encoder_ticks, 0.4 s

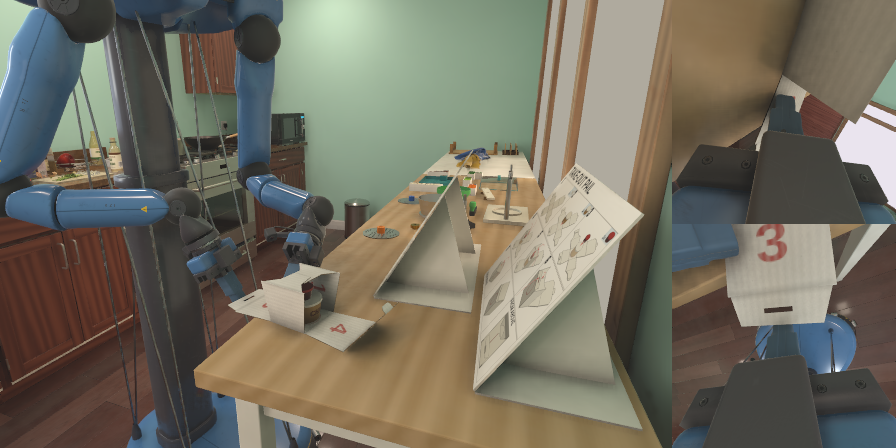R joints -43 -37 125 -7 -63 42, 263 -80 -6, 40 21 -89, 9 -98 -20, 0. L joints -18 -17 104 52 -62 18, 359 -35 15, 21 -80 -57, 15 -55 82, 0. Torso joints 747. Base. Camera 870 -608 376, -54 80 -27, 83 56 -2
1561,1629,3474,1964,1336,2527,0,1848,1852,3236,2639,1342,2248,0,747,0,0,2048

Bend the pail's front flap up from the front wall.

1565,1660,3512,1959,1231,2520,0,1846,1855,3231,2631,1342,2253,4,747,0,0,2048
